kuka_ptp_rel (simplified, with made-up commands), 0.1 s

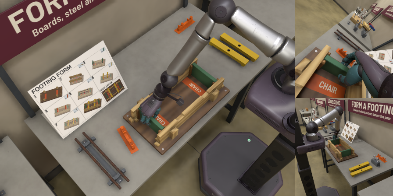R joints -16 72 32 88 31 6 -96, 418 418 911, 0 1 -100, 4 100 1, 31, tips 14 24 124, 24 69 125, 6 70 125, -10 41 62, -22 39 56. Torso joints 870. Base. Camera -44 867 2154, 38 -35 -85, -69 -72 -1

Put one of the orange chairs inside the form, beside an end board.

GRIP(30.3)
SET_ring({ring_x 0.1, ring_y -0.4, ring_z 1.1})
SET_little({little_x 0.7, little_y -0.1, little_z 0.9})
